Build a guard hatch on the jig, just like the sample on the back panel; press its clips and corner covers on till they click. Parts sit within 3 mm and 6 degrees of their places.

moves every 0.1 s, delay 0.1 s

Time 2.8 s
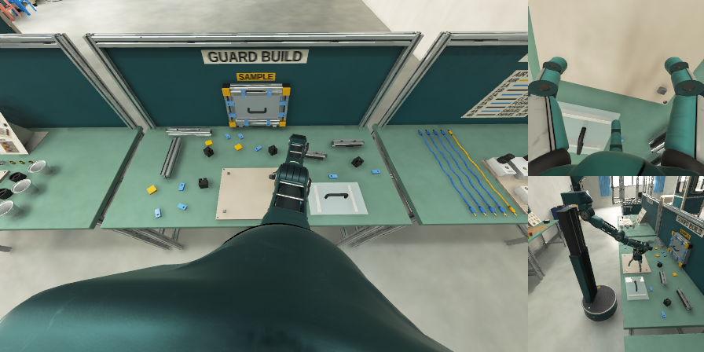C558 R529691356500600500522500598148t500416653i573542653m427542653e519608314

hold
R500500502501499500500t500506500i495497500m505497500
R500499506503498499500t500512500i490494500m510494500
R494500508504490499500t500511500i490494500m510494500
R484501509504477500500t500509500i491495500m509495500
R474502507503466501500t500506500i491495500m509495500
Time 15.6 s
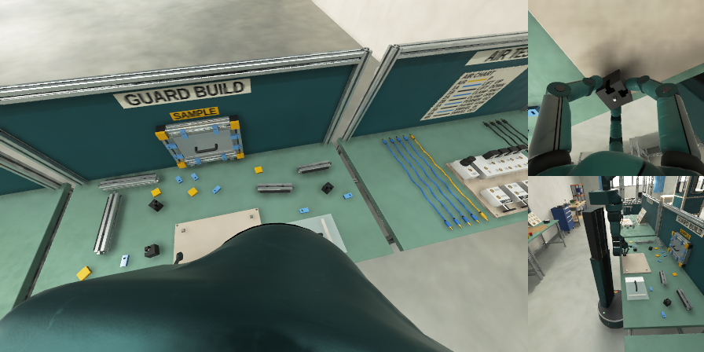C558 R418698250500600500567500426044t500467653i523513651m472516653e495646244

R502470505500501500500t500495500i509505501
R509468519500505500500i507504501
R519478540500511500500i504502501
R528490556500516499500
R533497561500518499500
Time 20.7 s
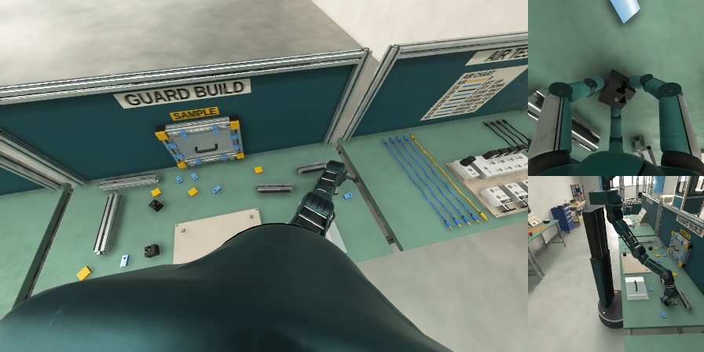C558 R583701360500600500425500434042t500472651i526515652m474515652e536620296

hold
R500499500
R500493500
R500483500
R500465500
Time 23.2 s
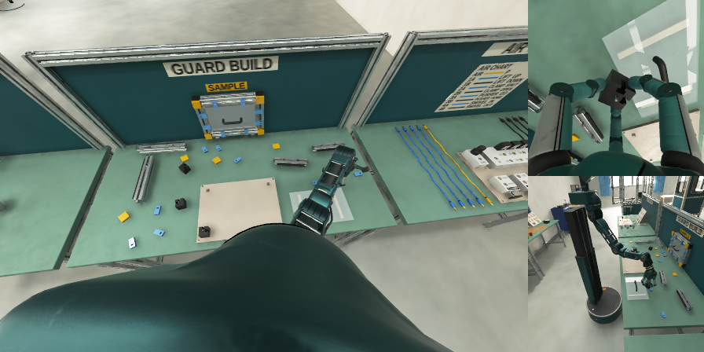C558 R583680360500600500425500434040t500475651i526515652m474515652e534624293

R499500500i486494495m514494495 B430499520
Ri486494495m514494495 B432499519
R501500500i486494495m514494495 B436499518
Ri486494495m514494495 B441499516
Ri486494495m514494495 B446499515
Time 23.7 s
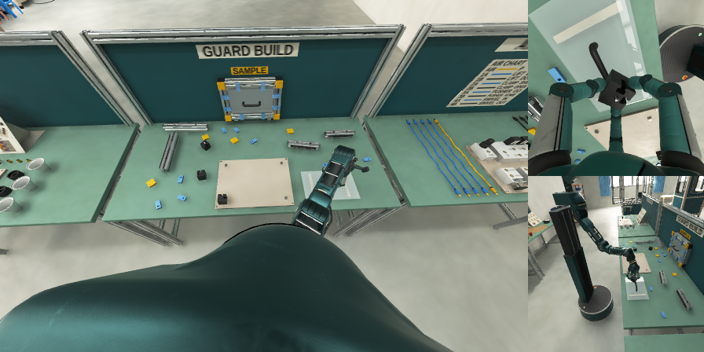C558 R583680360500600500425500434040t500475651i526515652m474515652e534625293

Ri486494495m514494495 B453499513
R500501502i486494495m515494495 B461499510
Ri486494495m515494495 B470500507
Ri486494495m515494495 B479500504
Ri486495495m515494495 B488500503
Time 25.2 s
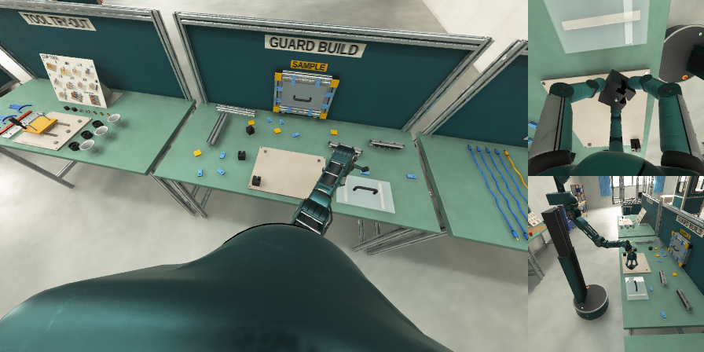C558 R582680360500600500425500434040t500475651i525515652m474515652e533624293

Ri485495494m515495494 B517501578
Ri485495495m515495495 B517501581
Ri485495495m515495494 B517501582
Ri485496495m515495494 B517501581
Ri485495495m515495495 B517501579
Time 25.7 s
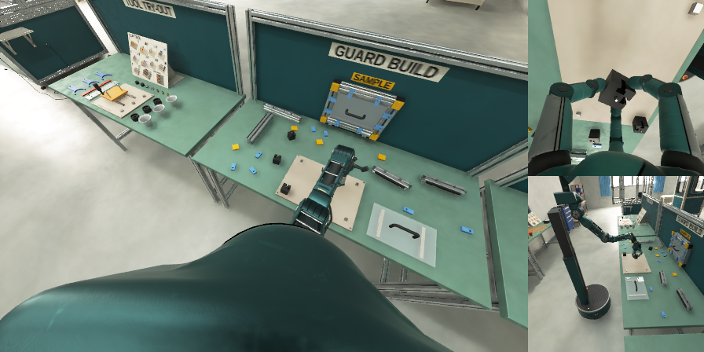C558 R582680360500600500425500434040t500475651i525515652m474515652e533624293

Ri485495495m515495495 B516501575
Ri485495495m515495495 B515501570
Ri485496495m516495494 B513501563
Ri485496495m516495494 B512501555
R500499498i485496495m516495494 B510501545
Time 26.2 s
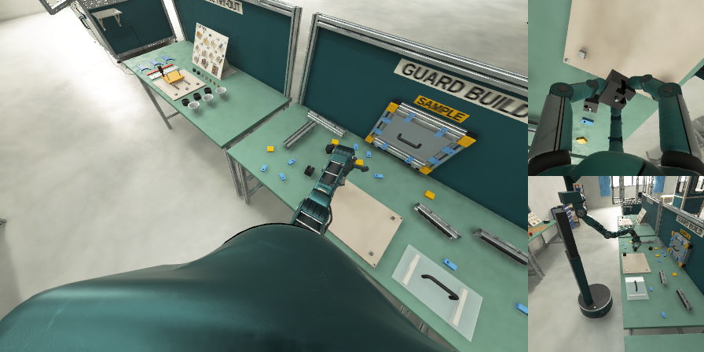C558 R582680360500600500425500434040t500475651i525515652m474515652e533624293

Rt500504499i485496495m516495494 B508500536
R501500499i485496495m516495494 B505500526
Ri485496495m516495494 B503500515
R502499498i485496494m516495494
Ri485496494m516495494
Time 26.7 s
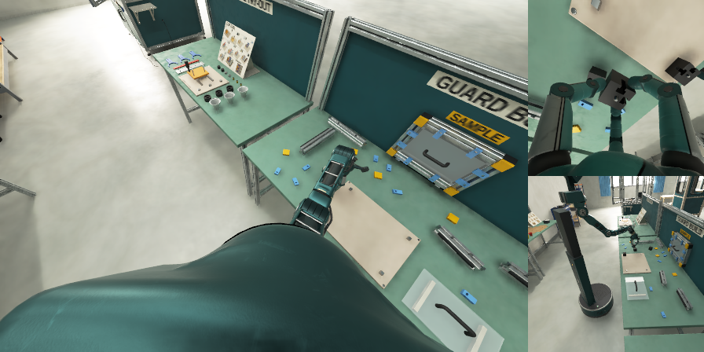C558 R583680360500600500425500434040t500474651i525515652m474515652e534624293

Ri485496494m516495494
Ri485496495m515495494
Ri485496495m515495494
Ri485496495m515495494
Ri485496495m515495494
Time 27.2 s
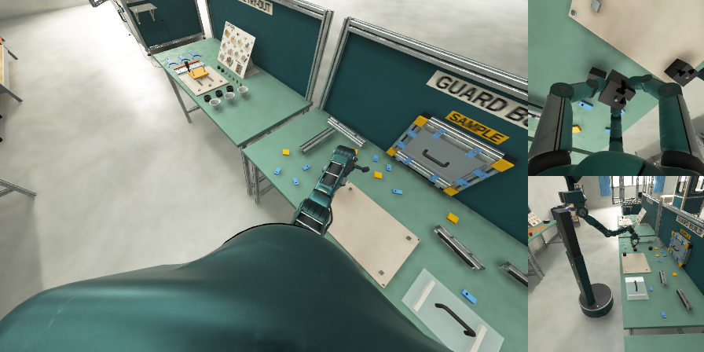C558 R583680360500600500425500434040t500474651i525515651m474515652e534624293

Ri485496495m515495494
Ri485496495m515495494
Ri485496495m516495495
Ri485496495m515495495 B501500500
Ri485496495m515495495 B507500499
Ri485496495m516495494 B517500497
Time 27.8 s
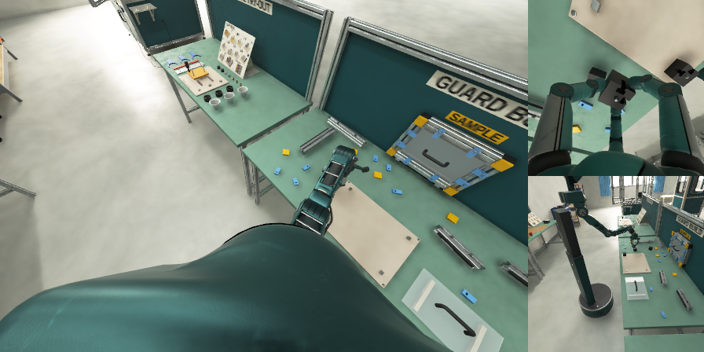C558 R583680360500600500425500434040t500474651i525515651m474515652e534625294

Ri485496495m516495494 B528500495
Ri485496495m516495494 B537500493
Ri484496495m516495494 B546500491
Ri484496495m516495494 B554500490
Ri484496495m516495494 B561499489
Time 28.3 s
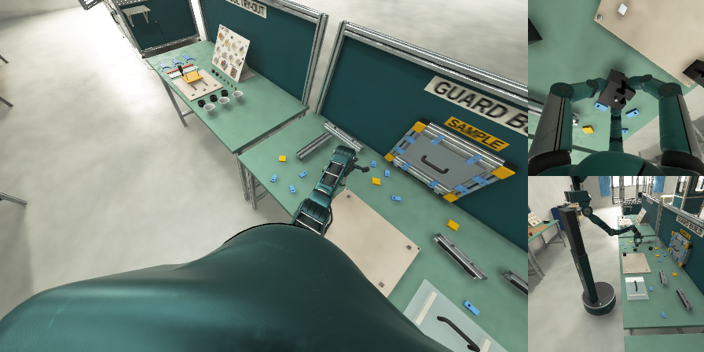C558 R583680360500600500425500434040t500474651i525515652m474515652e535625296

Ri484496495m516495495 B565499487
Ri484496495m516495495 B567499487
Ri484496495m516495495 B568499488
Ri484496494m516495494 B568499488
Ri484497495m516495494 B566499488
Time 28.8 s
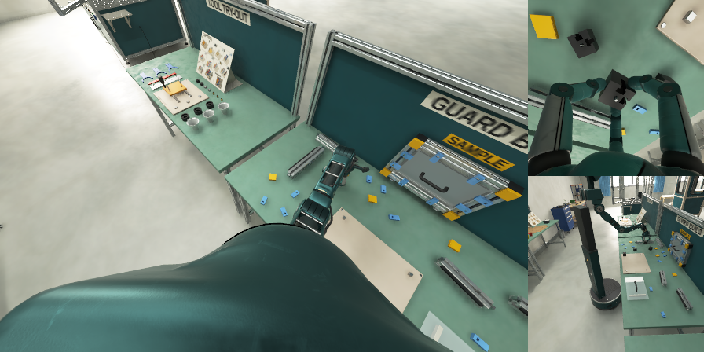C558 R583680360500600500425500434040t500474651i525515652m474515652e535624296

Ri484497495m516495494 B562499488
Ri484497494m516495494 B556499490
Ri484497494m516495494 B549500492
Ri484497494m516495494 B541500493
Ri485497495m515496495 B532500494
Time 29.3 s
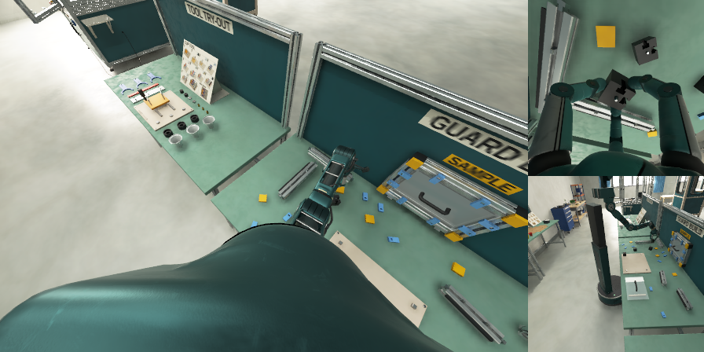C558 R583680359500600500425500434040t500474651i525515652m474515652e534624294

Ri485497495m515496495 B521500495
Ri484497495m516495495 B510500498
Ri484497495m516495495
Ri484497495m516495494
Ri484497495m516495494
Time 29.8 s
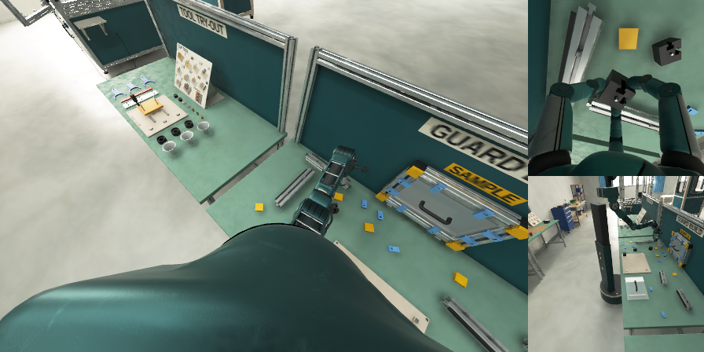C558 R583680360500600500425500434040t500474651i525515652m474515652e533624292

Ri484497495m516495494
Ri484497495m516495494
Ri484497495m516495494
Ri484497494m516495494
Ri484497494m516495494
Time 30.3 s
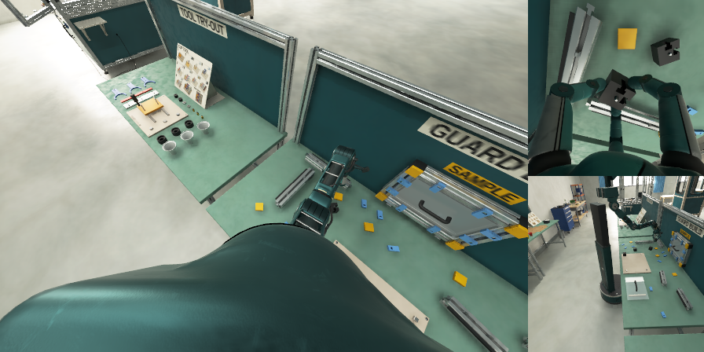C558 R583680360500600500425500434040t500474651i525515652m474515652e533624292

Ri484497494m516495494
Rt500503499i484498495m515496495
R502500496500501500500i485498495m515496495
R505499489500504500500i484498495m516496494
R511499474500508500500i484497495m516496494
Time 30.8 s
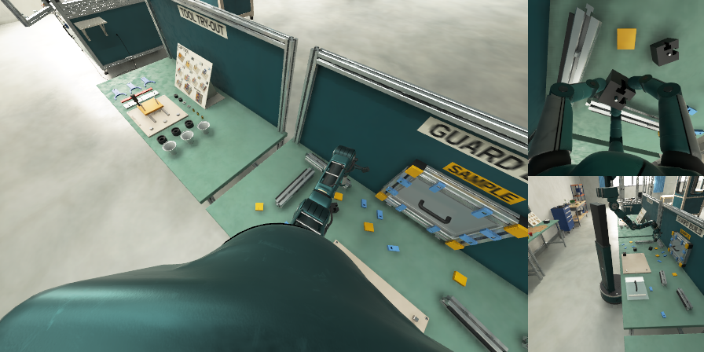C558 R583680359500600500424500435040t500474651i525515652m474515652e534625292

R517498458500513500500i484498495m516496494
R521499446500517500500i484498495m516496495
R524499441500519500500i484498495m516496495
R526500439499520500500i484498495m516496495
R526500438499520500500i484497495m516495494
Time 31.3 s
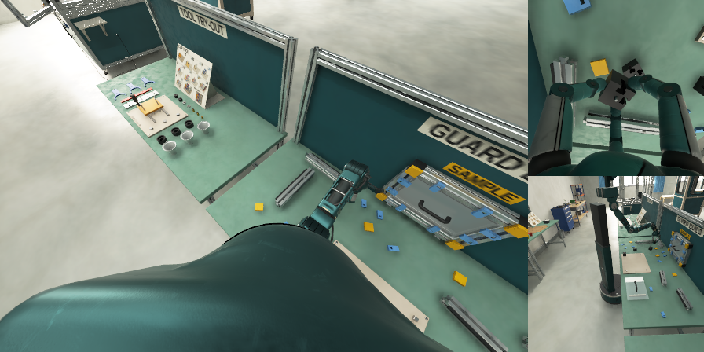C558 R594679333500600501409501459040t500474651i525515652m474515652e533634277

R526500438499520500500i484498495m517495494
R526500438499519500500i484498495m516495494
R526500438499519500500i484498495m516496494
R525500439500520500500i484498495m516496494
R525500439500520500500i484498495m516496494
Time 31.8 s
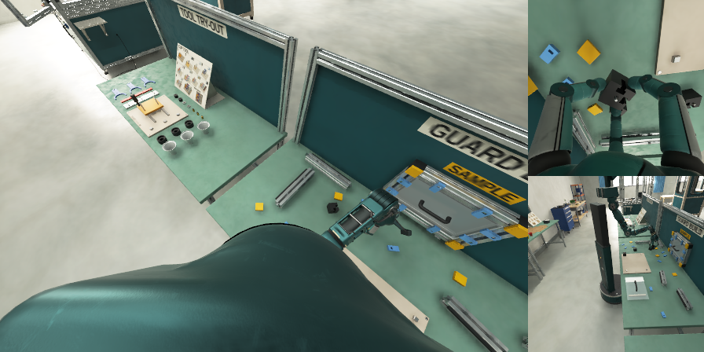C558 R608679300500600501400500494040t500474651i525515652m474515652e536637264

R526500438499520500500i484498495m516496495
R526499438499520500500i484498495m516496495
R526500438499519500500i484498495m516496495
R525500439499519500500i484498495m516496494
R526500439499520500500i484498495m517496494
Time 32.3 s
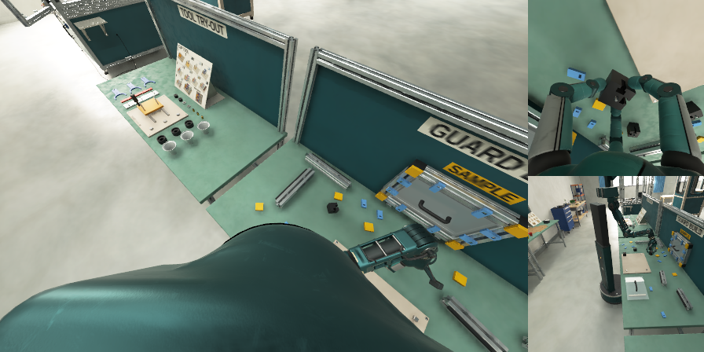C558 R622680267499600501405499531040t500474651i525515652m474515652e544635254

R525501439499520499500i484498495m517496494
R525501439499520499500i484498495m516496494
R524502441499519500500i484498495m516496494
R523503446500517500500i484498495m516496494
R516505461499512499500i484498495m516496495
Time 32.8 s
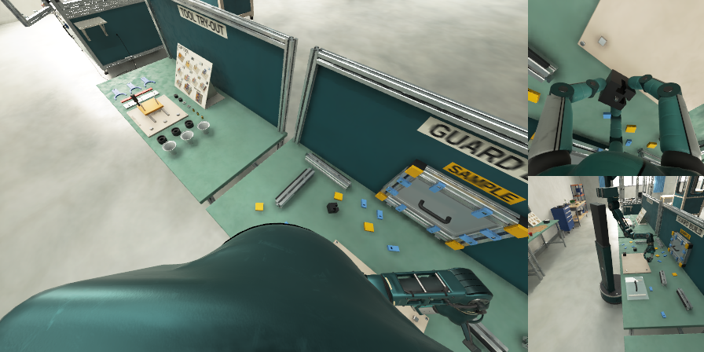C558 R636681234499600500422499563040t500474651i525515652m474515652e558626244

R508506480499506499500i484498495m516496495
R502505494i484498495m516496495
Ri484497495m516496494
R500499501i484497495m517496494
Ri484497495m517496494
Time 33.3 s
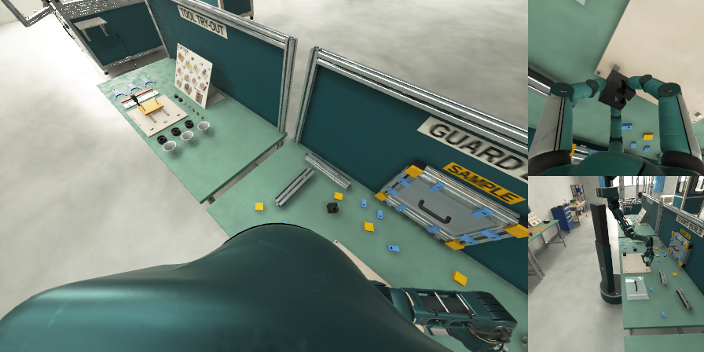C558 R639683226500600500428500569040t500474651i525515652m474515652e560624242

Ri484497495m516496494
R500508499i484497495m516496494
R499519498499500499500i484497495m516496494
R498525497i484497495m516496495
R498526496499500498500i484497495m516497495
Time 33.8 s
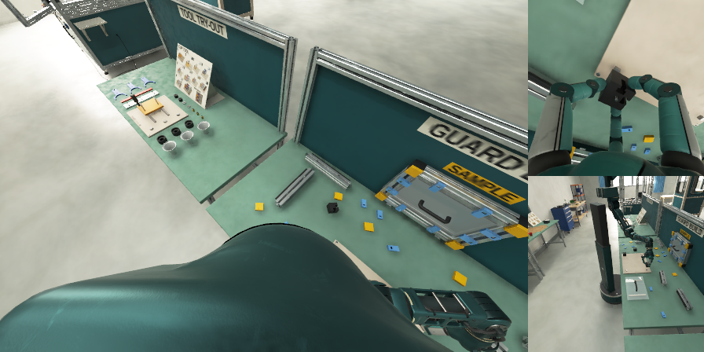C558 R639688225501600499428501569040t500474651i525515652m474515652e560624242

R499519497i484497495m516497495
R499510498i484497495m516496494
R501504500i484497495m517496494
R500504500i484497495m517496494
R500504501i484497495m516496494
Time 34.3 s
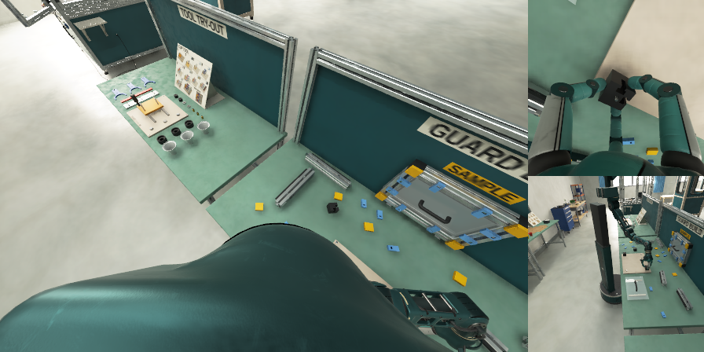C558 R639696224502600499428502569040t500474651i525515652m474515652e561623241

R500505500i484497495m516497495
R500505500i484497495m516497494
R500505500i484497495m516497494
R500504500i484497495m517497494
Ri484497495m517497495
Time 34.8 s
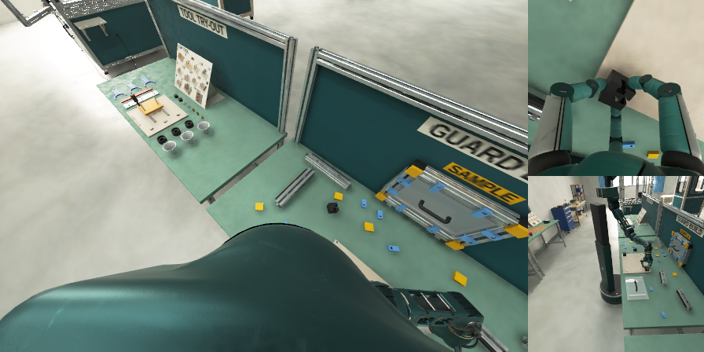C558 R639699224502600499428502569040t500474651i525515652m474515652e562622241

Ri484497495m517497495
Ri484497495m517497495
Ri487496496m515495495
Rt500501499i493499498m507498498
R500500500t500499500i501500500m499500500
R500499500
Rt500498500i501501500m499501500
R499496500t500497500i502501500m499501500
R499492500t500496500i503502500m497502500
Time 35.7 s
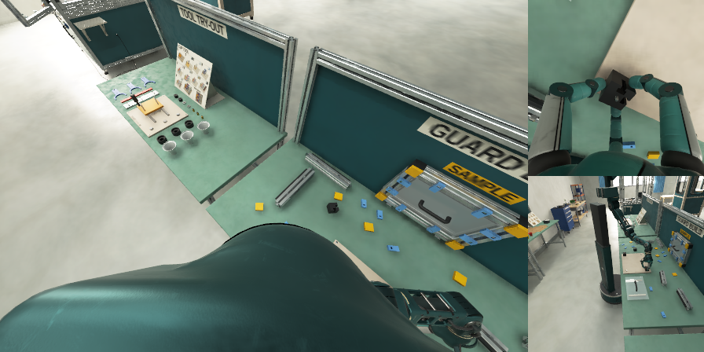C558 R639698224502600499428502569044t500473651i527516652m472516652e561622241

R499482502500499500500t500492501i506503500m494503500
R498471505t500492501m496502500
R490471522500495500500t500494501
R478480543500490501500t500497501
R470489558500487501500
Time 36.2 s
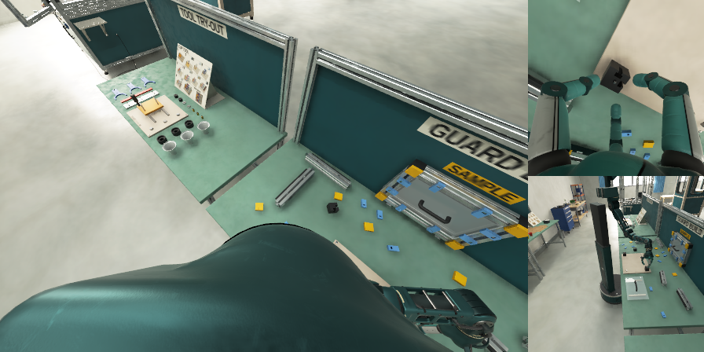C558 R635687231502600499424503565059t500463652i533519652m467519652e553630246

R468496563501486501500
R468500564501486501500
R469501564500486501500
R469501563500486501500
R469501563501486502500
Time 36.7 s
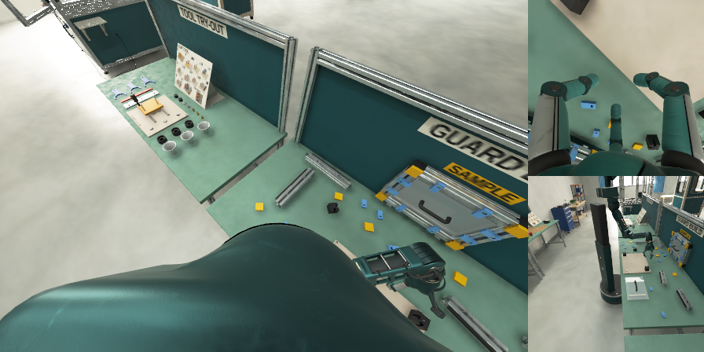C558 R619685264502600499410502544060t500462653i533519652m467519652e538638256

R469501563501486502500
R469501563501485501500
R468502563501485501500
R469502563501486501500
R470503562500486500500
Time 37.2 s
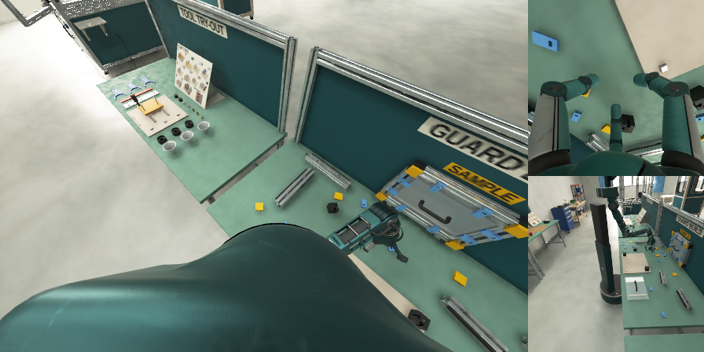C558 R602686297501600500402501518060t500462653i533519652m467519652e530639265

R470504562500486500500
R471506559501487501500
R473509554501488501500
R480511539501491501500
R489510522501495500500
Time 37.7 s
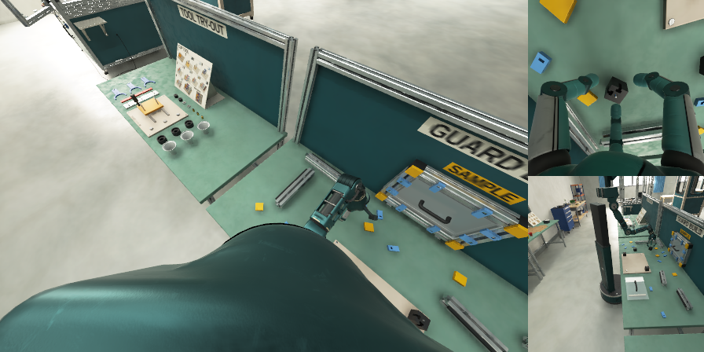C558 R586689328500600499400500494060t500462653i533519652m467519652e527636277

R496507509
hold
hold
R500512498500501500500
R500523498500503500500
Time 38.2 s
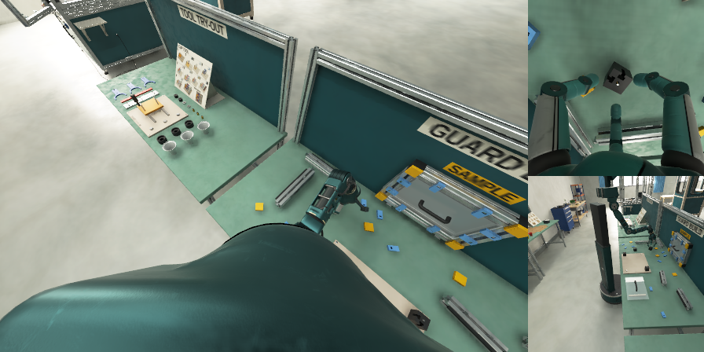C558 R585692332500600500400500492060t500462653i533519652m467519652e527636278

R500524499
R500518500
R500510499
hold
hold
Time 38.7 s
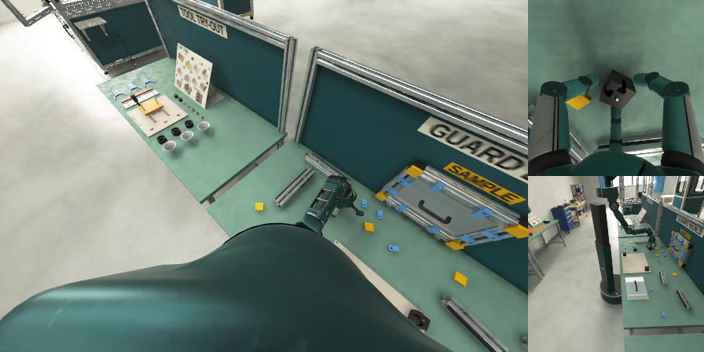C558 R585701332500600500400500494060t500462653i533519652m467519652e527636278

R499500500
Rt500503500i498499500m502499500
Rt500509500i493496500m507496500
Rt500512500i490494500m510494500
Rt500505500i491495500m509495500
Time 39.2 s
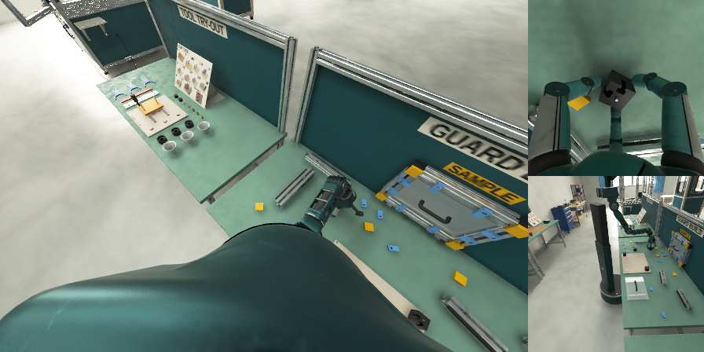C558 R584701332500600500400500494046t500470653i528516652m472516653e527636278

Rt500504500i499500500m501499500
Rt500502499i497498498m504498498
Rt500506498i492495497m509495496
Rt500509496i486492495m514492494
R501499500m514492494
R500493499i487492495
R500486496500502500500
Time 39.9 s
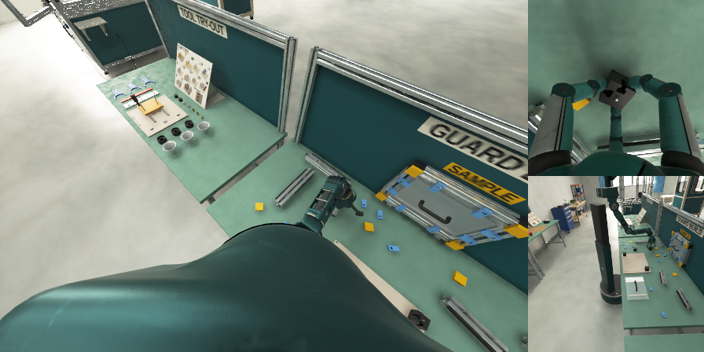C558 R585701331500600500400500494039t500476651i526515652m474515652e527636278

R499478481500509500500
R498473463500517500500
R496479447500524501500
R495488437500529501500
R495496433499531500500
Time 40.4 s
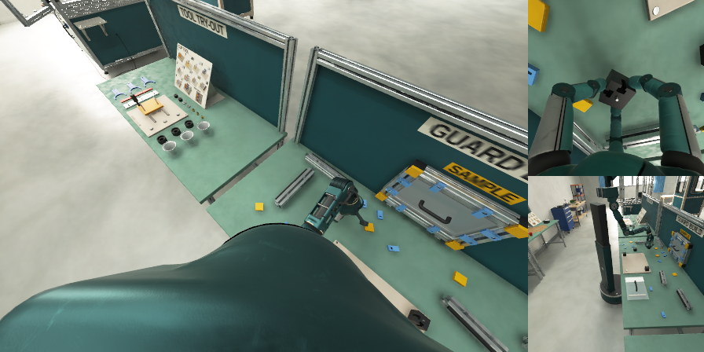C558 R583690314500600501403500522039t500476651i526515652m474515652e522641266

R496501434499531500500
R496505438499529501500
R497507446499525501500
R498509465499517500500
R499510483499508500500
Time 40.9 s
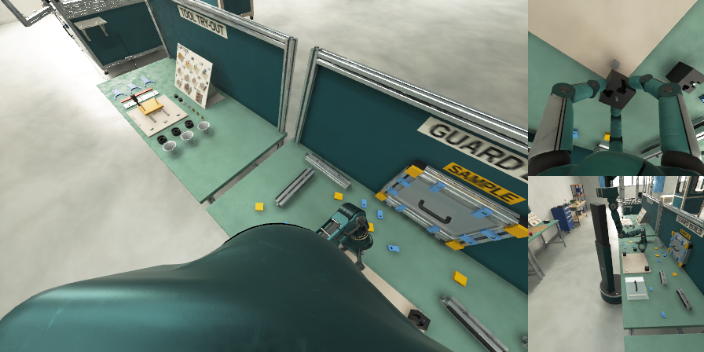C558 R582691284500600501424499565039t500476651i526515652m474515652e516644256

R500507495
R500503499
hold
hold
R500500501499500501500
